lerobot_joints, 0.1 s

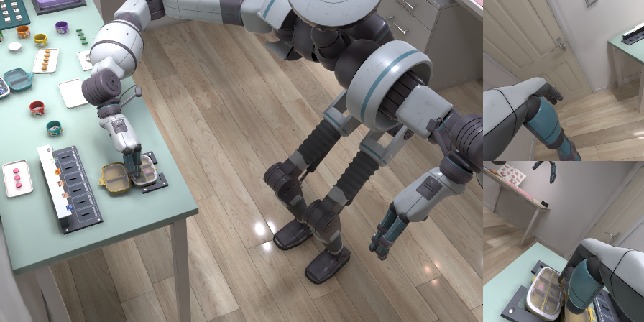R joints 108 63 -78 109 119 -44 -48, 695 -153 838, 7 31 -95, 22 92 31, 0, tips 29 54 100, 26 60 154, 8 54 93. L joints -10 71 92 132 94 -98 24, 420 511 1088, 0 0 -100, -100 0 0, 119, tips 21 14 152, 30 -130 154, 6 -130 154. Torso joints 287. Base. Camera 1146 823 2066, -44 -50 -74, -79 62 4
{"right_j1.pos": 108.3, "right_j2.pos": 62.8, "right_j3.pos": -78.1, "right_j4.pos": 108.9, "right_j5.pos": 118.6, "right_j6.pos": -44.4, "right_j7.pos": -47.6, "right_grip.pos": 0, "right_thumb_x.pos": 29.2, "right_thumb_y.pos": 54.4, "right_thumb_z.pos": 99.8, "right_index_x.pos": 25.8, "right_index_y.pos": 59.8, "right_index_z.pos": 153.7, "right_middle_x.pos": 8.3, "right_middle_y.pos": 54.1, "right_middle_z.pos": 92.8, "left_j1.pos": -10.5, "left_j2.pos": 71.2, "left_j3.pos": 91.9, "left_j4.pos": 132.3, "left_j5.pos": 94.0, "left_j6.pos": -97.5, "left_j7.pos": 23.8, "left_grip.pos": 100, "left_thumb_x.pos": 21.4, "left_thumb_y.pos": 13.6, "left_thumb_z.pos": 151.9, "left_index_x.pos": 29.9, "left_index_y.pos": -129.6, "left_index_z.pos": 153.6, "left_middle_x.pos": 5.8, "left_middle_y.pos": -130.1, "left_middle_z.pos": 154.5, "t1.pos": 287.3, "forward.pos": 0.0, "left.pos": 0.0, "turn_left.pos": 0.0}

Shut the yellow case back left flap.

{"right_j1.pos": 108.4, "right_j2.pos": 63.0, "right_j3.pos": -77.9, "right_j4.pos": 108.9, "right_j5.pos": 118.8, "right_j6.pos": -44.8, "right_j7.pos": -47.6, "right_grip.pos": 0, "right_thumb_x.pos": 29.3, "right_thumb_y.pos": 55.0, "right_thumb_z.pos": 99.6, "right_index_x.pos": 25.6, "right_index_y.pos": 59.8, "right_index_z.pos": 154.0, "right_middle_x.pos": 8.3, "right_middle_y.pos": 54.1, "right_middle_z.pos": 92.7, "left_j1.pos": -10.5, "left_j2.pos": 71.2, "left_j3.pos": 91.9, "left_j4.pos": 132.3, "left_j5.pos": 94.0, "left_j6.pos": -97.6, "left_j7.pos": 23.8, "left_grip.pos": 100, "left_thumb_x.pos": 21.4, "left_thumb_y.pos": 13.6, "left_thumb_z.pos": 151.9, "left_index_x.pos": 29.9, "left_index_y.pos": -129.6, "left_index_z.pos": 153.6, "left_middle_x.pos": 5.8, "left_middle_y.pos": -130.1, "left_middle_z.pos": 154.5, "t1.pos": 287.3, "forward.pos": -0.1, "left.pos": -0.1, "turn_left.pos": 0.0}
